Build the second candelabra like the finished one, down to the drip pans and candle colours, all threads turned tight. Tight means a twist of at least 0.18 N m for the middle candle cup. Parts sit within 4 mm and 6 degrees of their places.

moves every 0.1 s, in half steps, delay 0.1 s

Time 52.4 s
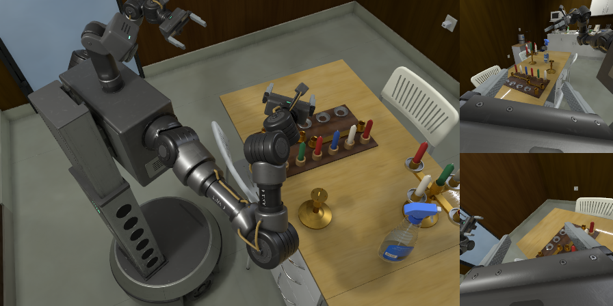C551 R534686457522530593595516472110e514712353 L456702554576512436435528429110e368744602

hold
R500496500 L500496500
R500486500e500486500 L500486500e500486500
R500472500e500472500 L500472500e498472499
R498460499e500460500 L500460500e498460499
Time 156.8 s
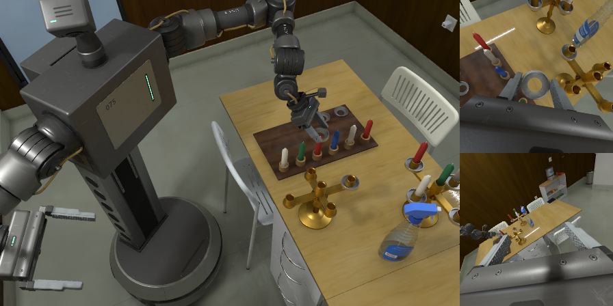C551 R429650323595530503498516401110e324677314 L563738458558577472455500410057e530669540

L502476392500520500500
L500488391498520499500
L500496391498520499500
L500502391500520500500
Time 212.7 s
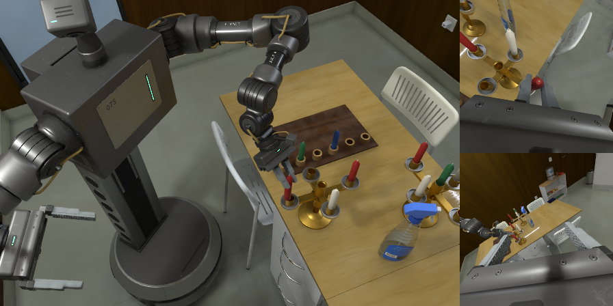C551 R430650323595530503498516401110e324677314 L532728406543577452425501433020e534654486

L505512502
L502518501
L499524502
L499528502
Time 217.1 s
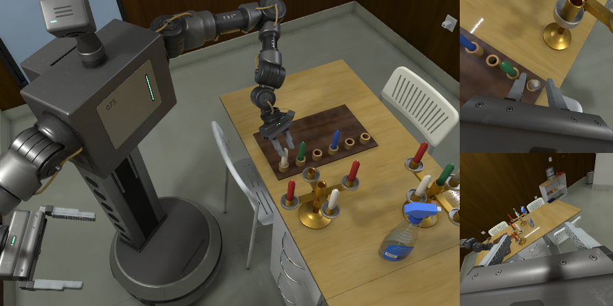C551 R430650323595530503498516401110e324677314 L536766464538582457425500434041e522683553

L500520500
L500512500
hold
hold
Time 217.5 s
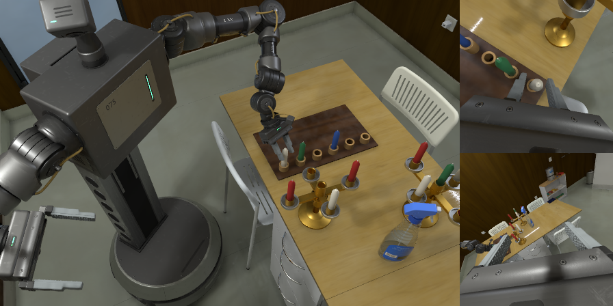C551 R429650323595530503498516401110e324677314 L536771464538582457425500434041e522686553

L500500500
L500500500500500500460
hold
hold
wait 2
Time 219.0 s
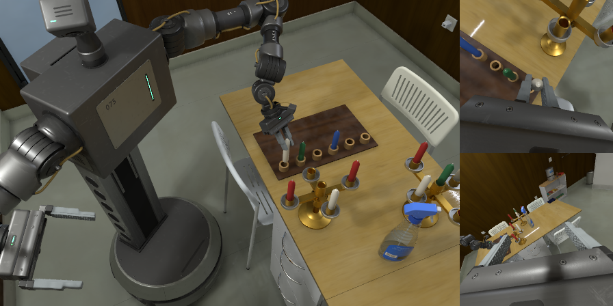C551 R429650323595530503498516401110e324677314 L537753461539581457427500432020e525677551

L525420434502486501500
L525420432503486499500
L523428438503488499500
L520436445500490500500
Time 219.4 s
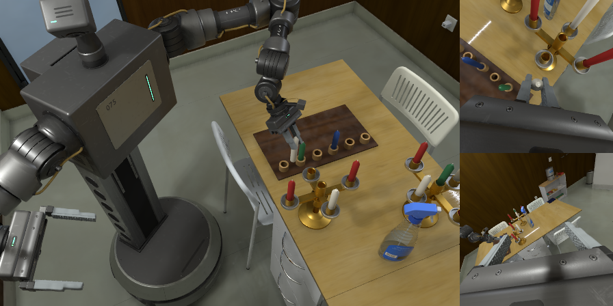C551 R430651322595530503498516401110e324677314 L542737448543582462433500426020e533664532

L515450456500492500500
L513464466500494500500
L509480480
L503494493
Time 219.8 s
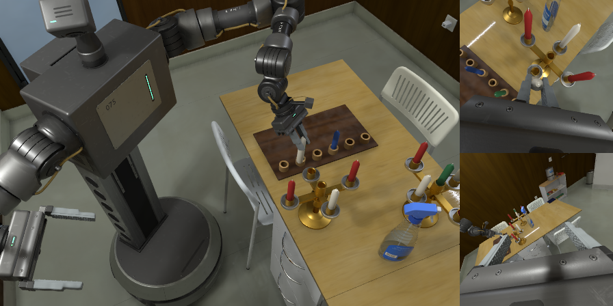C551 R429650323595530503498516401110e324677314 L545727439545582464437500422020e535654519

hold
hold
hold
hold
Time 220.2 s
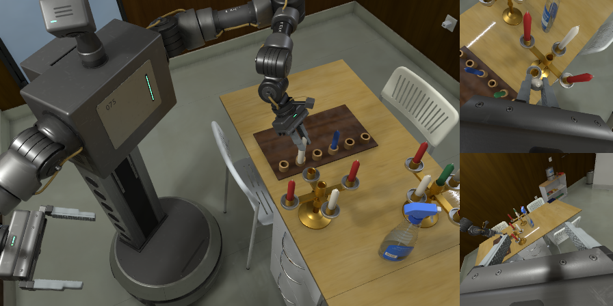C551 R429650323595530503498516401110e324677314 L545727439545582464437500422020e535654518

L518502484e501500492
L537506470e503504484
L537508470
L530506476
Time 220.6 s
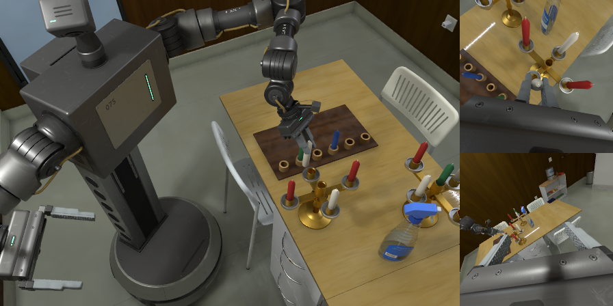C551 R429650323595530503498516401110e324677314 L550727435545582465438500422020e535654516

L520504485
L510506491
L503512497
L500518500
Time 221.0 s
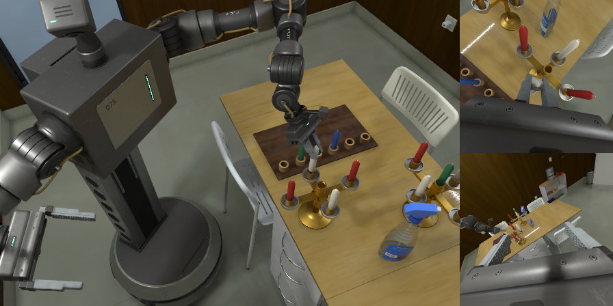C551 R429650323595530503498516401110e324677314 L554729431545582464437500422020e536656514

L500524500
L500526500
L500526500
L499526502
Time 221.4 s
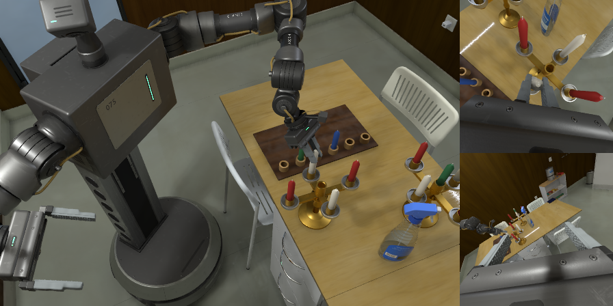C551 R430650323595530503498516401110e324677314 L554734431545582464437500422020e536659514

L499518502
L500512500500500500514
hold
hold
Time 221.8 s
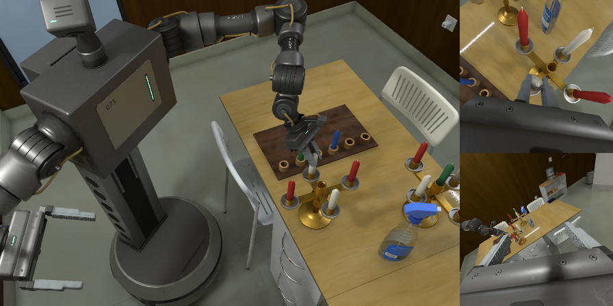C551 R429650323595530503498516401110e324677314 L554738431545582464437500422020e536662514

hold
hold
hold
hold
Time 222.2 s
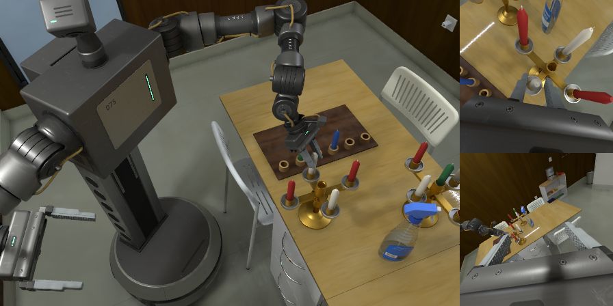C551 R430651323595530503498516401110e324677314 L554738431545582465437500422034e536663513

hold
hold
hold
hold
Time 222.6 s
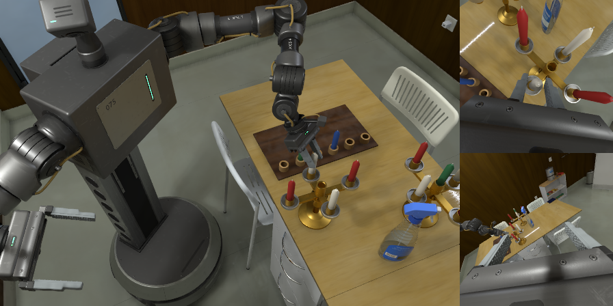C551 R429650323595530503498516401110e324677314 L554738431545582465437500422034e536663513

L499470502
L500438504
L498420519498500499500e491444525
L498422540499500497500
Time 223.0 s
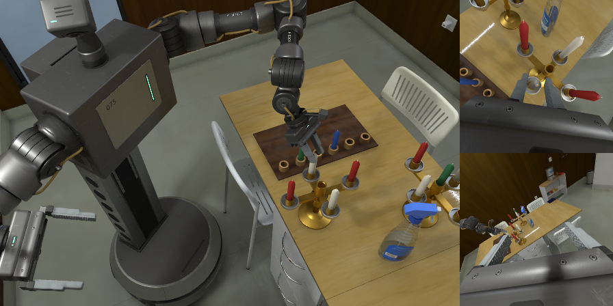C551 R430651323595530503498516401110e324677314 L554729432545582464437500422034e536659514

L496464568499500497500
L495510590497500497506
L498550593497500497500
L500572585497500497500
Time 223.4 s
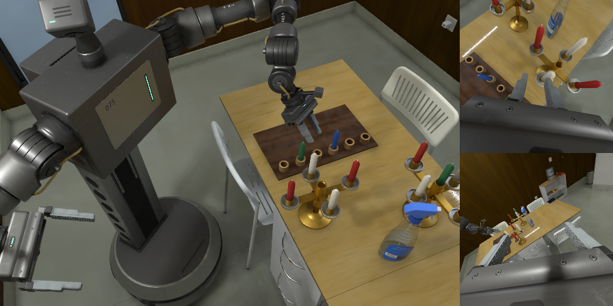C551 R429651323595530503499516401110e324677314 L553725447547580463437501422040e533654529

L498584574497500497500
L496586564497500497500
L496582555497500497500
L498576549497500497500e467542560
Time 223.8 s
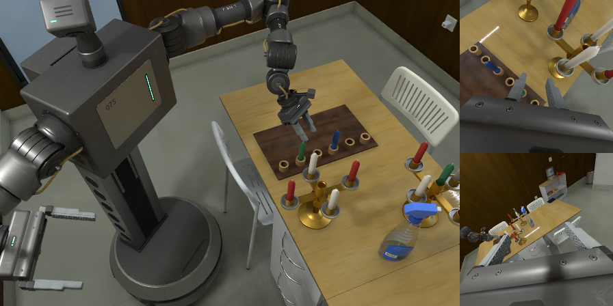C551 R429650323595530503498516401110e324677314 L553742463549578461437501422040e526668548

L499566541
L500554530496500498500
L498530514
hold
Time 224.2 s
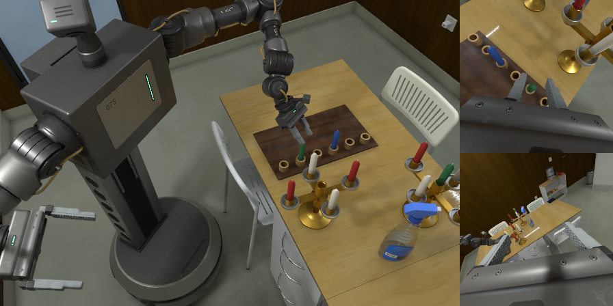C551 R430650323595530503498516401110e324677314 L552756471550577460438500422040e520676558

hold
L500500500
hold
L500512500
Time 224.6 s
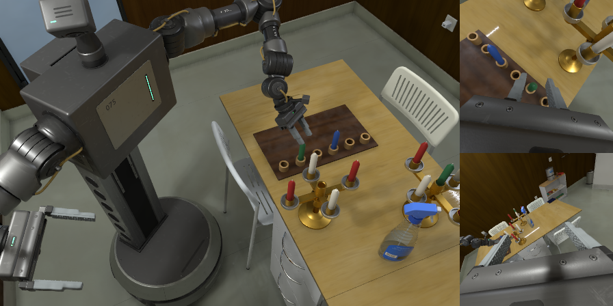C551 R429650323595530503498516401110e324677314 L552756471550577460437500422040e519677559

L500532500
L500546500
L500548500
L500544500
